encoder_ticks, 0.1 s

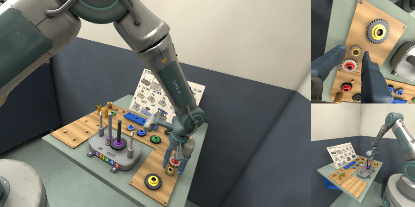R joints 62 40 100 6 44 -51, 301 -475 39, 3 10 -99, 27 96 10, 45. Torso joints 198. Base. Camera -104 -390 503, 89 0 -45, 8 -98 16
2755,2505,3189,2116,2545,1469,45,198,0,0,2048

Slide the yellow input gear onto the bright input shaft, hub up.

2756,2527,3192,2119,2521,1465,45,198,0,0,2048
